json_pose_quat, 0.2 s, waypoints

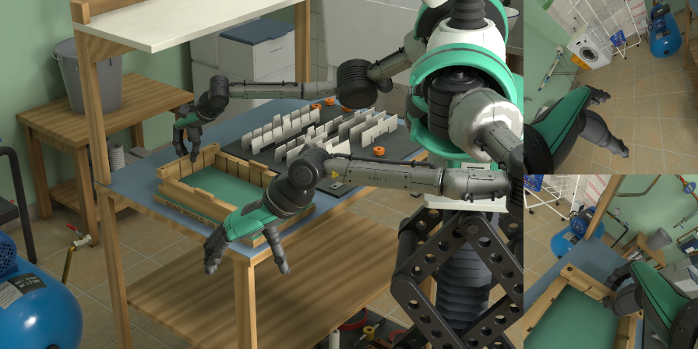R 671 -256 894, 1 4 -100, 87 -49 -1, 15, tips 15 32 124, 24 61 125, 6 61 125, -10 43 56, -22 42 51. L 336 449 1069, 0 0 -100, -100 0 0, 96, tips 15 12 123, 21 -106 124, 4 -106 125, -13 -107 122, -28 -104 102. Base. Camera 46 1548 1833, 21 -86 -47, -98 -22 -3
{"right": {"position": [0.671, -0.256, 0.894], "rotation": [0.013, -0.864, -0.502, -0.014], "gripper": 0.015, "thumb": [0.015, 0.032, 0.124], "index": [0.024, 0.061, 0.125], "middle": [0.006, 0.061, 0.125], "ring": [-0.010, 0.043, 0.056], "little": [-0.022, 0.042, 0.051]}, "left": {"position": [0.336, 0.449, 1.069], "rotation": [0.001, -0.707, 0.707, -0.002], "gripper": 0.096, "thumb": [0.015, 0.012, 0.123], "index": [0.021, -0.106, 0.124], "middle": [0.004, -0.106, 0.125], "ring": [-0.013, -0.107, 0.122], "little": [-0.028, -0.104, 0.102]}, "base": [0.000, 0.000, 0.000]}

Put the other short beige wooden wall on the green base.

{"right": {"position": [0.669, -0.257, 0.893], "gripper": 0.000, "thumb": [0.017, 0.048, 0.119], "index": [0.022, 0.052, 0.122], "middle": [0.006, 0.054, 0.123], "little": [-0.021, 0.042, 0.051]}}
